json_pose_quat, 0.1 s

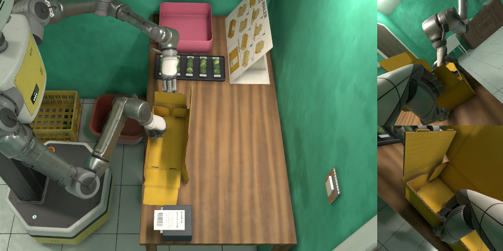R 529 14 839, -28 -2 -96, 94 20 -28, 0, tips 17 41 133, 24 57 134, 6 55 134, -11 51 130. L 590 187 909, 11 -35 -93, -4 93 -36, 31, tips 15 -26 134, 25 -74 135, 6 -72 135, -11 -76 131. Base. Camera 668 -899 2418, 1 52 -85, 100 4 4
{"right": {"position": [0.529, 0.014, 0.839], "rotation": [0.103, -0.627, -0.766, 0.096], "gripper": 0.000, "thumb": [0.017, 0.041, 0.133], "index": [0.024, 0.057, 0.134], "middle": [0.006, 0.055, 0.134], "ring": [-0.011, 0.051, 0.130]}, "left": {"position": [0.590, 0.187, 0.909], "rotation": [0.048, -0.029, 0.982, -0.181], "gripper": 0.031, "thumb": [0.015, -0.026, 0.134], "index": [0.025, -0.074, 0.135], "middle": [0.006, -0.072, 0.135], "ring": [-0.011, -0.076, 0.131]}, "base": [0.000, 0.000, 0.000]}

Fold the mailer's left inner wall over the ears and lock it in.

{"right": {"position": [0.527, 0.016, 0.834], "rotation": [0.108, -0.623, -0.768, 0.101], "thumb": [0.022, 0.069, 0.120], "index": [0.022, 0.042, 0.127], "middle": [0.006, 0.049, 0.131], "ring": [-0.011, 0.050, 0.130]}, "left": {"position": [0.593, 0.178, 0.911], "rotation": [0.049, -0.020, 0.980, -0.189], "gripper": 0.020, "thumb": [0.015, -0.038, 0.130], "index": [0.024, -0.064, 0.133], "middle": [0.006, -0.067, 0.133], "ring": [-0.011, -0.073, 0.131]}}
